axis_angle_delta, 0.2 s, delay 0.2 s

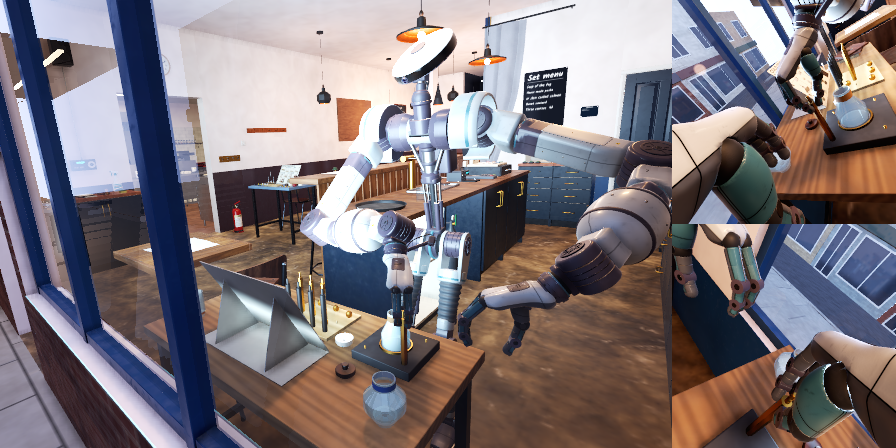R 565 215 880, 5 3 -100, 89 46 5, 5, tips 20 44 153, 34 71 155, 8 67 153. L 569 432 893, 13 -23 -96, -47 84 -26, 68, tips 21 -14 153, 34 -102 155, 9 -102 154. Base. Camera 1310 658 1338, -73 -65 -22, -65 76 -6

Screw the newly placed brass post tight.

right position: 0.0 0.1 -0.1; rotation: -0.49 -0.66 0.57 0.2; gripper: 1.3; thumb: 0.0 -0.5 0.0; index: 0.0 0.6 0.0; middle: 0.0 0.6 0.1
left position: 0.0 0.0 -0.1; gripper: 6.8; thumb: 0.0 0.0 0.0; index: 0.0 0.0 0.0
base: 0.0 0.0 0.0
